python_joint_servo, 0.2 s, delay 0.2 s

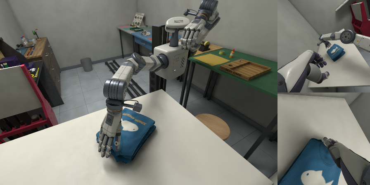R joints -39 122 6 29 126 -82 27, 429 -771 879, -11 36 -93, 27 -89 -38, 30, tips 55 104 75, 27 144 96, 5 153 102, -18 145 97, -39 120 88. L joints 148 -14 -101 53 -19 55 165, 370 -306 1143, 5 -25 -97, -13 96 -25, 22, tips 15 -28 124, 21 -66 125, 4 -65 125, -13 -67 121, -28 -68 109. Torso joints 430. Base. Camera 777 -917 1362, -66 48 -58, 61 79 -5
right.servo_j([-0.682, 2.122, 0.111, 0.506, 2.201, -1.428, 0.475])
right.gripper.move(0.030)
right.move_thumb(0.055, 0.104, 0.075)
right.move_index(0.027, 0.144, 0.096)
right.move_middle(0.005, 0.153, 0.102)
right.move_ring(-0.018, 0.145, 0.097)
right.move_little(-0.039, 0.120, 0.088)
left.servo_j([2.582, -0.239, -1.755, 0.920, -0.328, 0.959, 2.876])
left.gripper.move(0.022)
left.move_thumb(0.015, -0.028, 0.124)
left.move_index(0.021, -0.066, 0.125)
left.move_middle(0.004, -0.065, 0.125)
left.move_ring(-0.013, -0.067, 0.121)
left.move_little(-0.028, -0.068, 0.109)
torso.move(0.430)
base.move(0.000, 0.000, 0.000)

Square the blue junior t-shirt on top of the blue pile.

right.servo_j([-0.723, 2.098, 0.129, 0.522, 2.210, -1.405, 0.482])
right.move_thumb(0.056, 0.104, 0.075)
right.move_little(-0.040, 0.123, 0.085)
left.servo_j([2.582, -0.238, -1.755, 0.921, -0.327, 0.958, 2.876])
left.gripper.move(0.023)
left.move_thumb(0.015, -0.027, 0.124)
left.move_index(0.021, -0.066, 0.126)
left.move_middle(0.004, -0.066, 0.125)
left.move_little(-0.028, -0.067, 0.109)
